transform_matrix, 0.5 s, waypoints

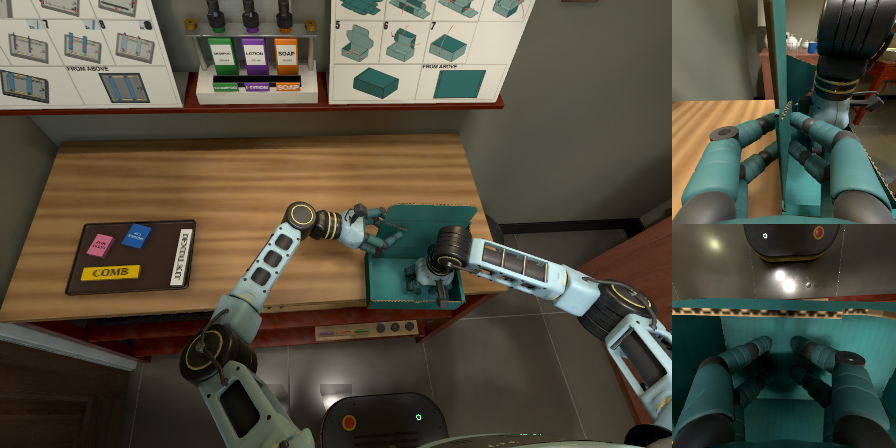R 440 -39 795, 0 -1 -100, 3 100 -1, 17, tips 19 -20 129, 19 14 128, -19 14 128, -19 -15 129. L 521 51 923, -3 -97 -26, -100 3 0, 4, tips 18 12 129, 19 -8 128, -19 -8 128, -19 11 129. Base. Camera 170 249 1637, 47 -9 -88, -7 -100 6
right matrix: -1.000 0.030 -0.001 0.440 0.030 0.999 -0.015 -0.039 0.000 -0.015 -1.000 0.795; gripper: 0.017; thumb: 0.019 -0.020 0.129; index: 0.019 0.014 0.128; middle: -0.019 0.014 0.128; ring: -0.019 -0.015 0.129
left matrix: -0.011 -1.000 -0.028 0.521 -0.259 0.029 -0.965 0.051 0.966 -0.004 -0.259 0.923; gripper: 0.004; thumb: 0.018 0.012 0.129; index: 0.019 -0.008 0.128; middle: -0.019 -0.008 0.128; ring: -0.019 0.011 0.129
base: 0.000 0.000 0.000

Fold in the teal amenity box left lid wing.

right matrix: -1.000 0.030 0.002 0.440 0.030 1.000 -0.006 -0.039 -0.002 -0.005 -1.000 0.789; gripper: 0.026; thumb: 0.019 -0.021 0.131; index: 0.019 0.021 0.130; middle: -0.019 0.022 0.131; ring: -0.019 -0.021 0.131
left matrix: -0.012 -1.000 -0.027 0.516 -0.259 0.029 -0.966 0.057 0.966 -0.004 -0.259 0.923; gripper: 0.009; thumb: 0.018 0.014 0.129; index: 0.019 -0.010 0.128; middle: -0.019 -0.010 0.128; ring: -0.019 0.013 0.129
